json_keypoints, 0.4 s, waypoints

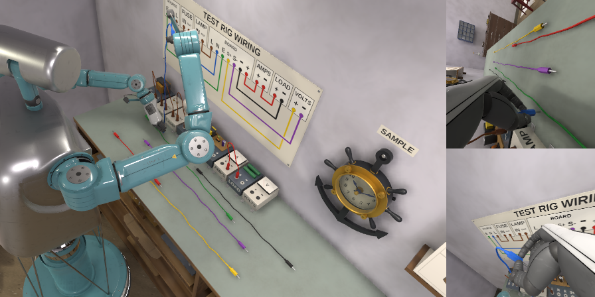R 547 46 513, -9 87 -49, 99 0 -16, 1, tips 17 34 106, 19 56 108, 6 44 64. L 554 113 44, 47 -12 -87, 33 94 5, 0, tips 15 -37 125, 16 -58 126, 7 -44 68. Base. Camera -82 -793 1136, 52 44 -73, 74 -65 13
{"right": {"points": [557.0, -57.8, 572.3, 536.5, 46.2, 515.0, 557.0, 46.3, 511.5], "thumb": [17.4, 34.4, 105.9], "index": [18.5, 56.1, 108.1], "middle": [6.4, 44.4, 64.1]}, "left": {"points": [496.8, 126.8, 148.3, 556.9, 122.4, 44.1, 550.3, 103.5, 43.0], "thumb": [14.6, -37.0, 124.6], "index": [15.7, -57.9, 125.6], "middle": [6.6, -44.1, 67.9]}, "base": [0.0, 0.0, 0.000]}

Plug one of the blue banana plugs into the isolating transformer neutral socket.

{"right": {"points": [548.9, -63.6, 542.4, 533.8, 40.5, 483.8, 553.6, 39.8, 480.8], "thumb": [17.5, 37.9, 104.3], "index": [19.2, 52.7, 106.3]}, "left": {"points": [497.2, 139.6, 166.8, 558.2, 137.0, 63.0, 552.4, 117.9, 62.0], "thumb": [16.0, -51.0, 119.9], "index": [17.6, -44.2, 120.7], "middle": [6.6, -44.1, 64.4]}, "base": [-0.1, 0.0, 0.000]}
